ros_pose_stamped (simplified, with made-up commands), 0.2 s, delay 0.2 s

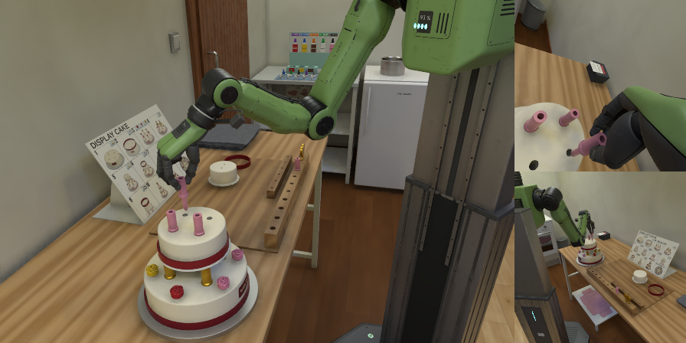R 572 -256 290, -1 -17 -98, 100 -7 0, 10, tips 14 31 124, 25 57 125, 6 56 125, -10 43 56. Base. Camera 836 466 676, -49 -76 -44, -83 55 -3
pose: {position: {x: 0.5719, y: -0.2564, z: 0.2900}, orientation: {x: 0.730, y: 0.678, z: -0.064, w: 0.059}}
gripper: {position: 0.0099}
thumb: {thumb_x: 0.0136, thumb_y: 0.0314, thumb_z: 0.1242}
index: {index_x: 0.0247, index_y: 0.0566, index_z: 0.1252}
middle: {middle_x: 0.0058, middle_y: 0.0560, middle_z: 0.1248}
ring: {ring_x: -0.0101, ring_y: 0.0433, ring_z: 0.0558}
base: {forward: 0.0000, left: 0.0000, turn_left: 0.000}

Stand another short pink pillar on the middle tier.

pose: {position: {x: 0.5726, y: -0.2582, z: 0.2766}, orientation: {x: 0.749, y: 0.659, z: -0.036, w: 0.059}}
gripper: {position: 0.0000}
thumb: {thumb_x: 0.0162, thumb_y: 0.0468, thumb_z: 0.1191}
index: {index_x: 0.0218, index_y: 0.0453, index_z: 0.1205}
middle: {middle_x: 0.0055, middle_y: 0.0506, middle_z: 0.1220}
ring: {ring_x: -0.0101, ring_y: 0.0431, ring_z: 0.0557}
